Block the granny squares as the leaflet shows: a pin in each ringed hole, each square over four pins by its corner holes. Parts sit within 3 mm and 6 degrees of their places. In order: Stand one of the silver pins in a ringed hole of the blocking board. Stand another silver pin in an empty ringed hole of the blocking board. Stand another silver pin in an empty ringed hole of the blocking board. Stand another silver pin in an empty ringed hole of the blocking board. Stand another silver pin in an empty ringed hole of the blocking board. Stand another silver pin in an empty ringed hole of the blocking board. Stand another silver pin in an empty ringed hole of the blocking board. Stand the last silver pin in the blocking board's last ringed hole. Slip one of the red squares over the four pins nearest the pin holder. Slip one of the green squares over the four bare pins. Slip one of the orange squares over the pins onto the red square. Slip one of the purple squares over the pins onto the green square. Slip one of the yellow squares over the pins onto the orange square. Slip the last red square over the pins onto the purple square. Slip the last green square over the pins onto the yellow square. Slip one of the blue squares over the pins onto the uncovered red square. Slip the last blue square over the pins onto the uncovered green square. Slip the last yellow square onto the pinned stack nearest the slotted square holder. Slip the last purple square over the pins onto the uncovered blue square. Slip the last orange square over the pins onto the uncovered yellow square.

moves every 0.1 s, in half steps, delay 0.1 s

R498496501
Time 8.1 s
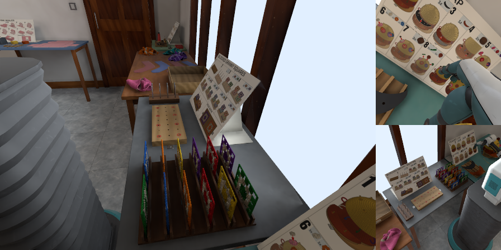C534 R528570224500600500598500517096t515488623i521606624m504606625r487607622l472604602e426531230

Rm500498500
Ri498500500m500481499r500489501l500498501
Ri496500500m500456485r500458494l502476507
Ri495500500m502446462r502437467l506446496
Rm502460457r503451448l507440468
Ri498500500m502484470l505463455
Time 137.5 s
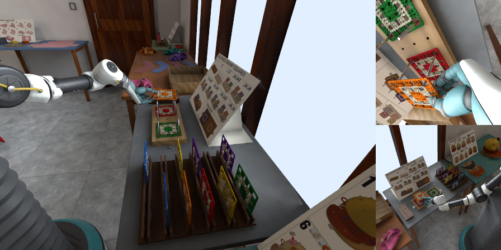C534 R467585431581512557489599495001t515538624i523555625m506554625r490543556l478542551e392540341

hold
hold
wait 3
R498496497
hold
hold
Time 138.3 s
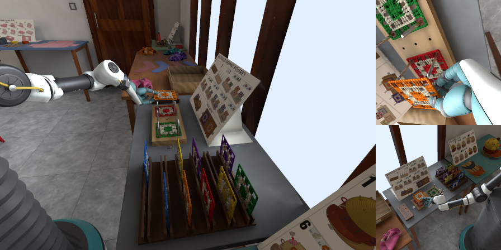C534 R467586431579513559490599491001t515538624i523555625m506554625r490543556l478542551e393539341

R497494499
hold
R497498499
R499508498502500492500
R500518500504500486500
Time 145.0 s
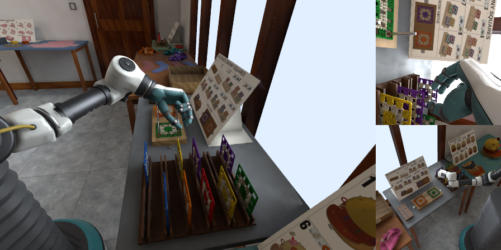C534 R502577356549572451571500571020t515529624i524564625m506564625r490540565l478539559e417546297

R546508439538562501500
R537508451533556502500
R522506469524544502500
R510502485516530500500
R501500495507516500500
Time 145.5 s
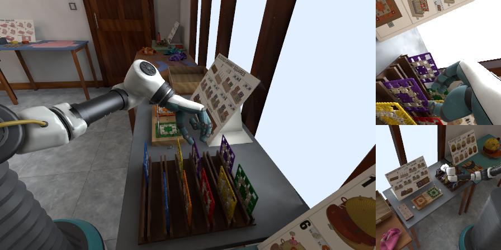C534 R511580344525586456595487527020t515529624i524564625m506564625r490540565l478539559e427540293

hold
hold
hold
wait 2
R498498504
hold
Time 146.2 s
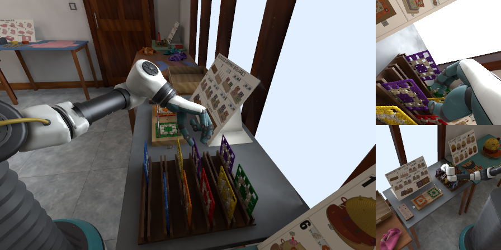C534 R511580343523587456596486523020t515529624i524564625m506564625r490540565l478539559e427540294

hold
hold
R499514498
R500532500502502499500t500501500
R500538500t501506498i500498499m500498499
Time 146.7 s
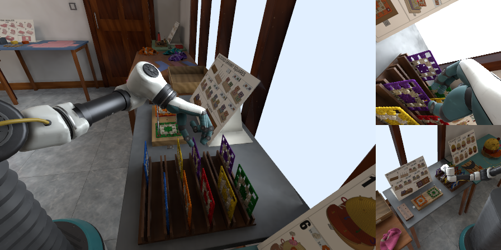C534 R511583343522587456596487523020t515529624i524564625m506564625r490540565l478539559e427540295

R500528500t500505500i500495500m500495500
R497516499
Rt500502501m500496501
Rt500504500i500495500m500495500
Rt500505500i500495500m500495500
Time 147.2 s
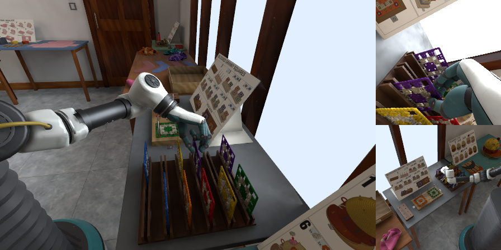C534 R511588344523587457597486522009t515535625i524559625m506559626r490540565l478539559e425542297

Rt500505500i500495500m500494500
Rt500499500i500494500m500499500
Rt500504498i499498499m500498498
Rt501511496i499497498m500496497r500500498l501500499
Rt502517494i498496497m500494497r500500497l501501497
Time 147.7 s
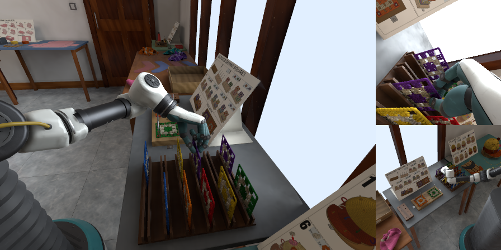C534 R511588344523587457597486522004t515536625i524554626m506555626r490540565l478539559e425542297

R498492501i499494498
R498470501i499494498m499493497r500500497l501500497
R498448501497498499500r500500497l500500498
R496440505487486498500t501514495l500500498
R491444512475474496500r500500497l500500498
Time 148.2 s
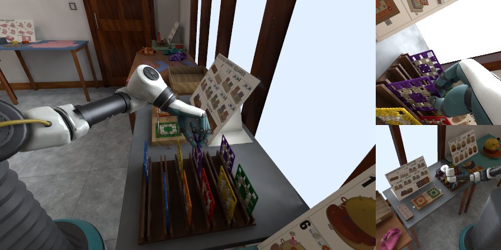C534 R511582344523587456596486524001t515538624i524555625m506555625r490540561l479540555e426541296

R485452527464460493500
R481458539455450494500r500501497l500501498
R476468546450446494500
R472472551449444492500
R469480550450446494500r499501499l500501499
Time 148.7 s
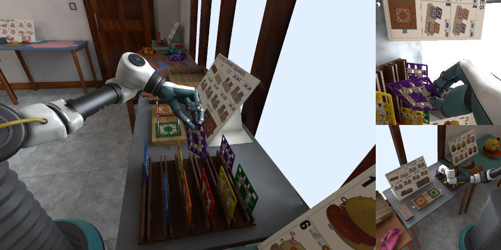C534 R508571352548566442578498563001t515538624i524555625m506555625r490541557l478541552e423543298

R466484549450446494500
R464488550448446493500
R462492550448446493500i498493497r500501499
R459496549448446493500
R458500547448448493500
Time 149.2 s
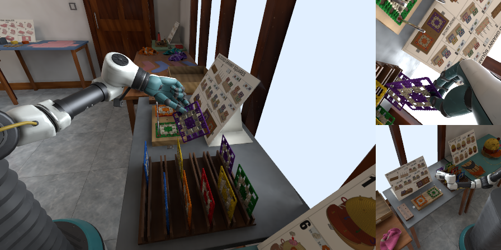C534 R501567364576539448545526585001t515538624i524554625m506555625r490542556l478542551e413547303

R457506545448448493500
R456508544448448493500
R455512542447448491500
R456514539448448490500
R456518537448446490500
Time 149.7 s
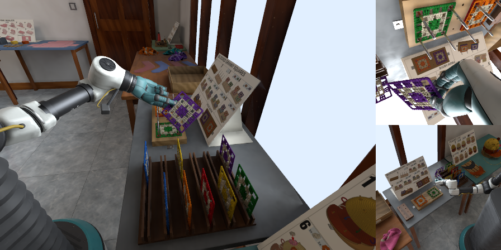C534 R491568377596514476509564576001t515538624i523554625m506554625r490543556l478542551e403550306

R457522534447446489500
R457526529447446489500
R459530526450448489500
R462532522452446488500
R465536520450446489500
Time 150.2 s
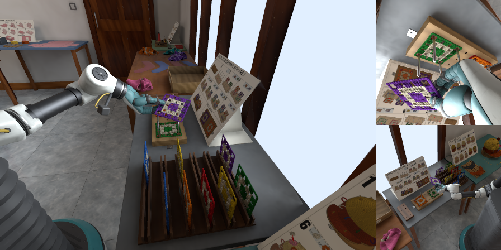C534 R479575388597504524488593534001t515538624i523554625m506554625r490543556l478542551e394552306

R472536511453450490500
R481532506458454492500
R488524502469464495500
R494514501479476496500
R497506499489488497500
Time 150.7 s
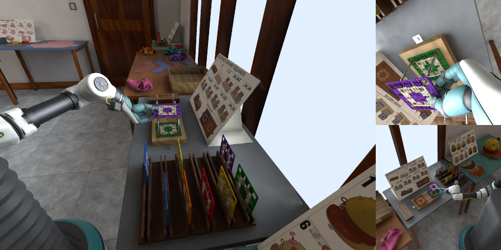C534 R474584391582511556489599496001t515538624i523554625m506554625r490543556l478542551e392552304

hold
R498498501
hold
R498500501
R498508504
R498518504501498502500
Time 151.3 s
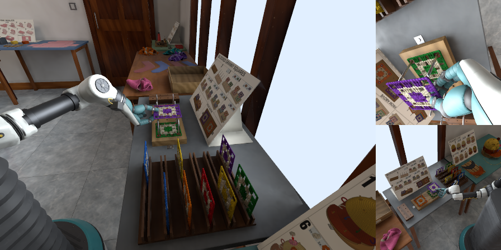C534 R473586392579513559490599491001t515538624i523554625m506554625r490543556l478542551e393552303

R498524504
R498522501500500500500
R498512501
hold
hold
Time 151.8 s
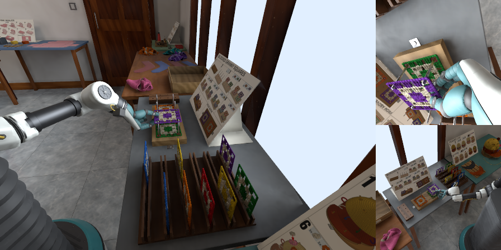C534 R473591392579513560490599491001t515538624i523554625m506554625r490543556l478542551e393552304

hold
R499502498499500505500
R500510500498500513500
R501512502497500515500
R500514500498500517500
R500514500497500518500
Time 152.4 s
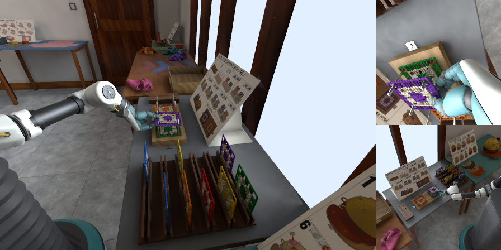C534 R474594392578521560482598490001t515538624i523554625m506554625r490543556l478542551e395552305

R502514499496500516500
R500510500497500515500
R500510500498500513500t501510497i499495498m500495498
Rt500503499i500498499m500498499
R498500501499498503500t500499500i500501500m500501500
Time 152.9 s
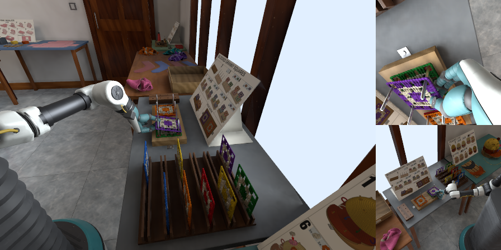C534 R474598392574531559469594488001t515538624i523555625m506554625r490543556l478542551e399551306

Rt500497500i500503500m500503500
R497496499500500500500t500497500i500504500m500504500
hold
Ri500502500m500503500r500498502l500499501
Ri500501500r500498506l500499503
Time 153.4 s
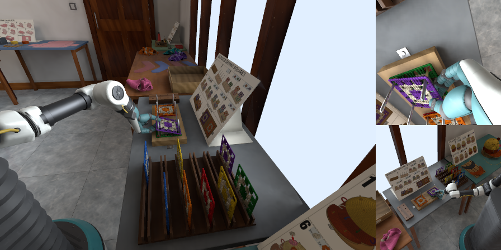C534 R474598392574533559468594488009t515534624i524559625m506558625r490543556l478542551e399551306

Ri500501500r500500505l500499503
R497498499499500510500r500500503l501499506
R496500500497500518500r500500502
R491500501497500523500r500500502l501499504
R486500499497500523500r500500502
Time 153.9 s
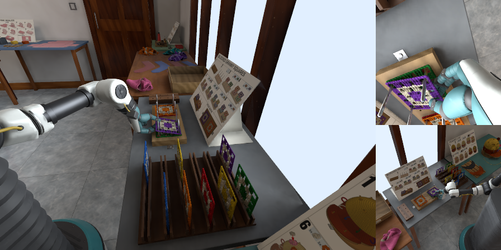C534 R474599392572538559462592487011t515534624i524560625m506560625r490541562l479540557e401551307

R480500498496500521500r500500502
R477502497496500516500r500500502
R480502498497500511500
R487502498500500507500r500499501
Rr500499501
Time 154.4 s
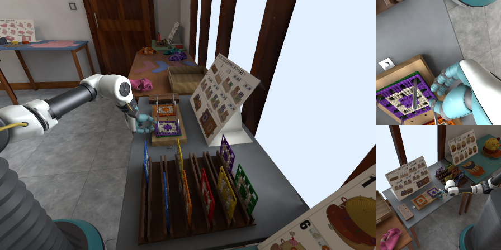C534 R469600391564551557448584484011t515534624i524560625m506560625r490541565l479539559e403550307

hold
R503496501
R504496500
R505496501
hold
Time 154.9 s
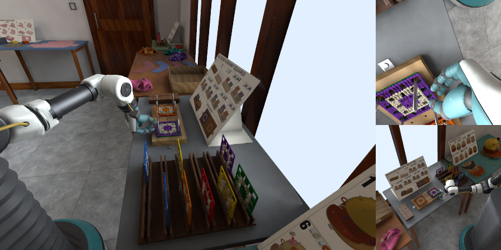C534 R469601391564551557447583484011t515534624i524560625m506560625r490540566l479539559e404550307

R501496502
hold
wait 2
R489484497504506500500
R481470495510516501500t500496500i500504500m500504500
R481462488520532502500
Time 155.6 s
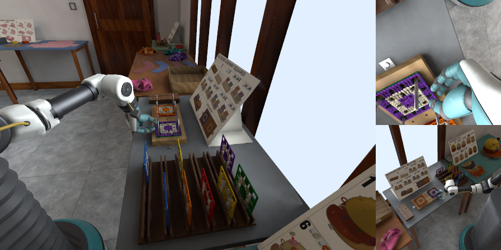C534 R469600391565551557447583486011t515534624i524560625m506560625r490540566l479539559e404550307

R489458481529548502500
R496456472534560503500t500498500
R504456467537566504500
R514458464540568505500
R519460464540568505500
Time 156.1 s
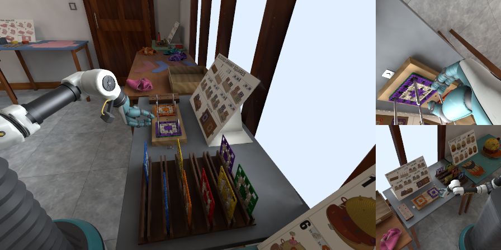C534 R468589385584541536448580530020t515529624i524564625m506564625r490540566l479539559e398552298

R522464462538568506500
R526468460538568506500
R530472460538568506500
R533474458539568508500
R536478459539568508500
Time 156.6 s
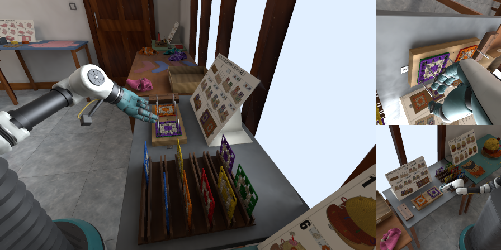C534 R475581373591541495478558579020t515529624i524564625m506564625r490540566l479539559e398552292

R538480458540568509500
R538484458542566508500
R540486457542566508500
R539490455541566507500
R541492456542566506500
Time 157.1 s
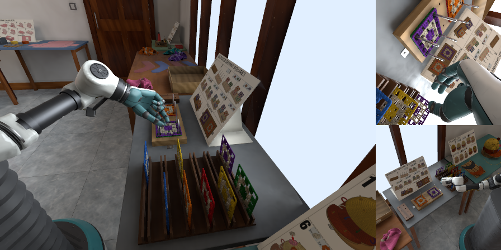C534 R484578362576554465522529593020t515529624i524564625m506564625r490540566l479539559e406549288

R539496455542566506500
R537498456544566505500
R533502458543566503500
R532504459541566504500
R526504464539562503500
